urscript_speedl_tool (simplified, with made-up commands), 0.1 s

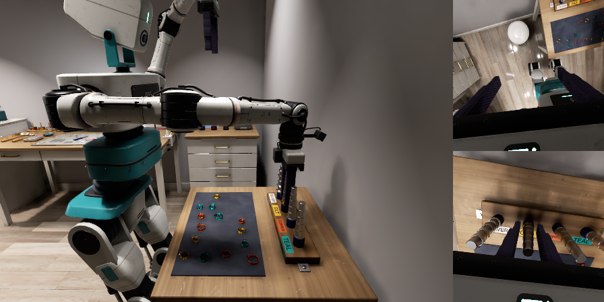R 175 361 620, 0 100 0, -3 0 -100, 36. L -55 -94 963, 0 100 0, -12 0 -99, 128. Base. Camera 420, -1 31 95, 100 2 0

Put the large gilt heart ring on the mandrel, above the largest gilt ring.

right: speedl(in_tool([-0.062, 0.001, -0.005, 0.00, 0.00, 0.00]), a=5)
right: rq_move(182)
left: speedl(in_tool([0.000, 0.000, 0.000, 0.00, 0.00, 0.00]), a=5)
left: rq_move(0)
set_base([0.000, 0.000, 0.00])
